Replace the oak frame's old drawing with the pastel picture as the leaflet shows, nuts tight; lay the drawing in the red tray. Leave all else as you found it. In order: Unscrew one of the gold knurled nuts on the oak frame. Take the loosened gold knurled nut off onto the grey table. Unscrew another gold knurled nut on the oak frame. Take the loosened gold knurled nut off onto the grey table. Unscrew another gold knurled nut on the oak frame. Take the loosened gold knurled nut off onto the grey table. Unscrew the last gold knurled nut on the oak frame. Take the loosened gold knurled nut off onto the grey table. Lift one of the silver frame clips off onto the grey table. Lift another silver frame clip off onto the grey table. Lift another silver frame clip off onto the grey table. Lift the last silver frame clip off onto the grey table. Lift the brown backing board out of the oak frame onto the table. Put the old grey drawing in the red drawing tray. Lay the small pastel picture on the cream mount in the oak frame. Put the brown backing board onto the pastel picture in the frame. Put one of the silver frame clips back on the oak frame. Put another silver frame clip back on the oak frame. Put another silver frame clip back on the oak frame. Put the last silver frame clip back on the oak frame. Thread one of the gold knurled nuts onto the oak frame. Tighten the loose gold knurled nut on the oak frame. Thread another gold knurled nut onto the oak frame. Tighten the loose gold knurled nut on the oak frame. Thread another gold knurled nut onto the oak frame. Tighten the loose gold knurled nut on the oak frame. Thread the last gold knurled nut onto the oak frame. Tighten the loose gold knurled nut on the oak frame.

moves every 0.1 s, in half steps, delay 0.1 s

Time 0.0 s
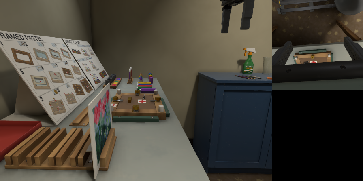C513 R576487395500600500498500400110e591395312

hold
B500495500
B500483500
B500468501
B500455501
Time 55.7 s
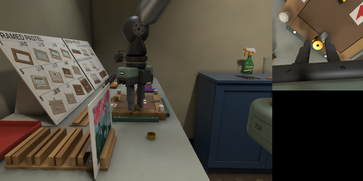C513 R501546383500600500576500565030e560419388

R500500500502614499500
R500498500502614499500
R500498500500614500500
R500500500500614500500
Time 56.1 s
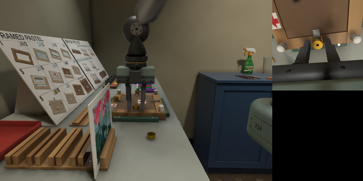C513 R501546383500600500598500482030e555415379

R500500500500614500500
R500500500500616500500
R502500499500616500500
R500500500500614500500e482494471
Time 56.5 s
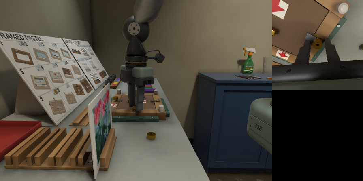C513 R501546383500600500548500412030e550412371

R500500500500614500500
R500500500499614498500
R500500500499614498500
R500500500502614499500
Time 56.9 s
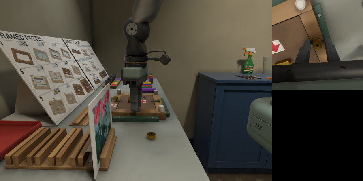C513 R501546383500600500462500407030e546411364

R500500500502614499500
R500500500500614500500
R500500500500614500500
R500500500500614500500
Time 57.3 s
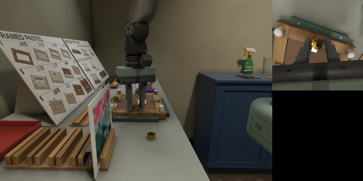C513 R501546383500600500404500471030e541411356

R500500500500614500500
R500500500500616500500e484504470
R500500500500614500500
R500500500502614499500
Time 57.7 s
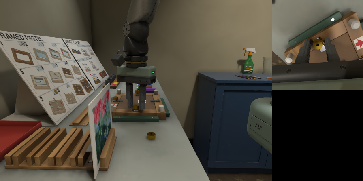C513 R501546383500600500417500556030e537412349

R500500500502614499500
R500500500500614500500
R500500500500614500500
R500502500502610499500
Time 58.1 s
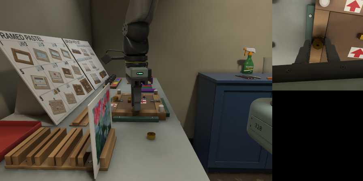C513 R501546383500600499491501600030e533414340

R500500500502588499500
R500500500500560500470
R500500500500530500500
hold
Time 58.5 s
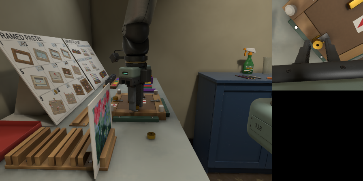C513 R501546383500600500556500583028e528417333

hold
hold
R500500500500500500500
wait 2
R500500500500452500500e514488522
R500500500500404500500
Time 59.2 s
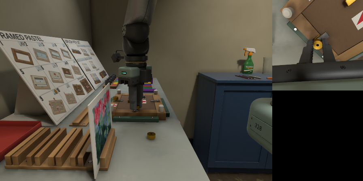C513 R501546383500600500559500581018e528417333

R500500500500388500500
R500500500500388500500
R500500500498388501500
R500500500498388501500
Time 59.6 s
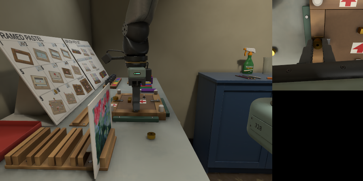C513 R501546383500600500483500599018e533414341

R500500500500390500500
R499500498500390500500
R499500498498388501500
R499500498499388498500
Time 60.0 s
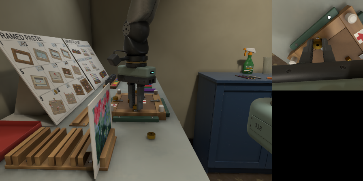C513 R501546383500600501414500551018e538412349

R500500500499388498500
R500500500498390501500
R500500500498390501500
R500500500500388500500e520500539
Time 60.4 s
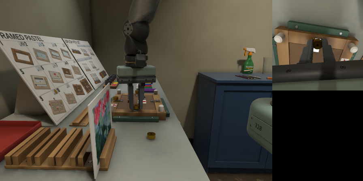C513 R501546383500600500405500468018e542411356

R500500500500388500500
R502500499499388498500
R502500499500388500500
R502500499500390500500
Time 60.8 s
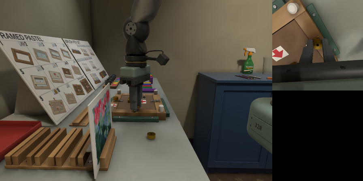C513 R501546383500600500464500407018e546411364

R500500500499390498500
R500500500499388498500
R500500500500388500500
R500500500500388500500
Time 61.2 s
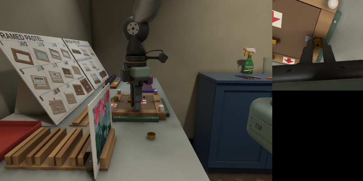C513 R501546383500600500547500412018e550412371

R500500500500388500500
R500500500500390500500
R500500500500390500500e525516543
R500500500500388500500
